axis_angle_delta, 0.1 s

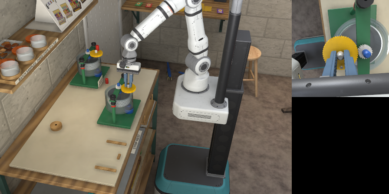R 397 274 210, 1 13 -99, 100 -5 1, 14. Base. Camera 84 1625 1166, 13 -79 -60, -99 -17 1

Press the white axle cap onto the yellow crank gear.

position: 0.0 0.0 0.2; rotation: 0.68 -0.73 -0.06 0.3; gripper: 0.7
base: 0.0 0.0 0.0
